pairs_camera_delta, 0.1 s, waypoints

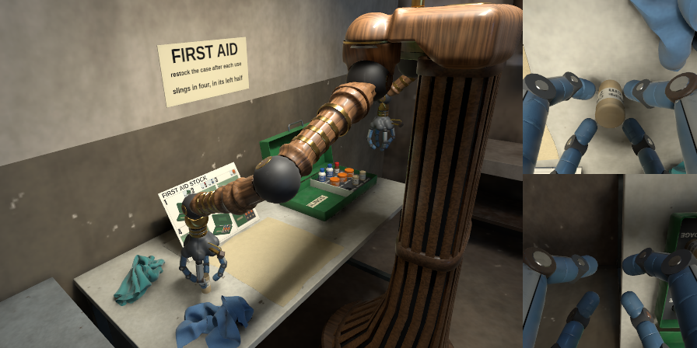R 686 -161 2055, 5 92 39, -100 6 -1, 46, tips 0 -33 179, 33 0 179, 0 33 179, -32 0 179. L -198 360 1246, 5 92 40, 3 40 -92, 51, tips 0 35 179, 36 0 179, 0 -36 179, -35 0 179. Base. Camera 1678, -5 -92 -40

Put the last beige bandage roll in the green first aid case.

R: position x=+0 y=+0 z=+1 grip=-1 thumb thumb_x=+0 thumb_y=+0 thumb_z=+0 index index_x=+0 index_y=+0 index_z=+0 middle middle_x=+0 middle_y=+0 middle_z=+0 ring ring_x=+0 ring_y=+0 ring_z=+0 | L: position x=+0 y=-1 z=+0 rotation rx=+0.6 ry=+0.0 rz=+0.2 grip=-25 thumb thumb_x=+0 thumb_y=-11 thumb_z=+0 index index_x=-13 index_y=+0 index_z=+0 middle middle_x=+0 middle_y=+13 middle_z=+0 ring ring_x=+13 ring_y=+0 ring_z=+0 | base forward=+0 left=+0 turn_left=+0.0
